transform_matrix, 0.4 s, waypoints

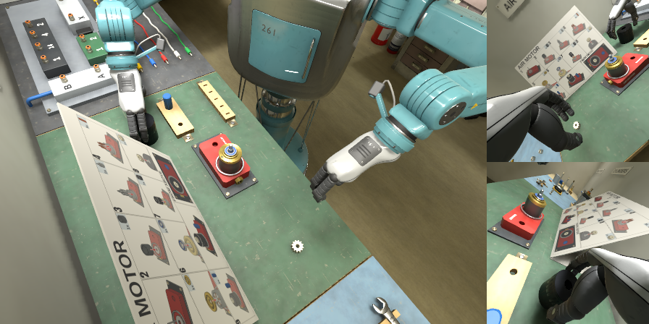R 541 -211 55, 0 0 -100, 83 56 0, 73, tips 15 3 124, 21 91 125, 4 91 125. L 556 247 143, 1 0 -100, -83 55 0, 34, tips 15 -22 125, 24 -71 126, 6 -72 125. Base. Camera 879 171 621, -52 -17 -84, -42 91 8
right matrix: -0.564 0.826 0.002 0.541 0.826 0.564 0.000 -0.211 -0.001 0.001 -1.000 0.055; gripper: 0.073; thumb: 0.015 0.003 0.124; index: 0.021 0.091 0.125; middle: 0.004 0.091 0.125
left matrix: -0.552 -0.834 0.006 0.556 -0.834 0.552 0.000 0.247 -0.003 -0.005 -1.000 0.143; gripper: 0.034; thumb: 0.015 -0.022 0.125; index: 0.024 -0.071 0.126; middle: 0.006 -0.072 0.125
base: 0.000 0.000 0.000

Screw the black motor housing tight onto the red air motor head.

right gripper: 0.060; thumb: 0.015 0.010 0.124; index: 0.021 0.083 0.125; middle: 0.004 0.084 0.125
left thumb: 0.015 -0.023 0.125
